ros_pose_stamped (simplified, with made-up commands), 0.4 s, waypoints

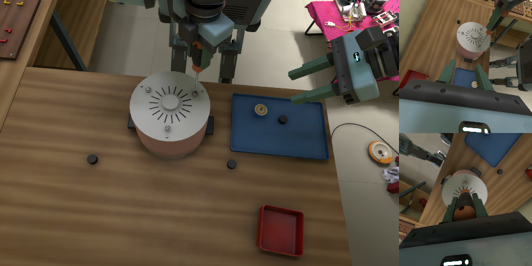R 346 -28 285, 0 0 -100, 69 73 0, 32. L 425 165 323, 1 -71 -71, -100 -1 0, 46. Base. Camera 718 -32 730, -40 4 -92, -7 100 7
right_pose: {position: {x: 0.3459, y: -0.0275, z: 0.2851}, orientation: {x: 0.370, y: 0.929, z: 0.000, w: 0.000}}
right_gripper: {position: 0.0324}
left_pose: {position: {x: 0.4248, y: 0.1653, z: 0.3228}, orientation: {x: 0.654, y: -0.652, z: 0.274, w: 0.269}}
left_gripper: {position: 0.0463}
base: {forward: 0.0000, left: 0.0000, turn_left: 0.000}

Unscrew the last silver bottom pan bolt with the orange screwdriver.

right_pose: {position: {x: 0.3457, y: -0.0279, z: 0.2817}, orientation: {x: -0.061, y: 0.998, z: 0.002, w: 0.000}}
right_gripper: {position: 0.0004}
left_pose: {position: {x: 0.4251, y: 0.1649, z: 0.3232}, orientation: {x: 0.654, y: -0.653, z: 0.273, w: 0.269}}
base: {forward: 0.0000, left: -0.0002, turn_left: 0.000}
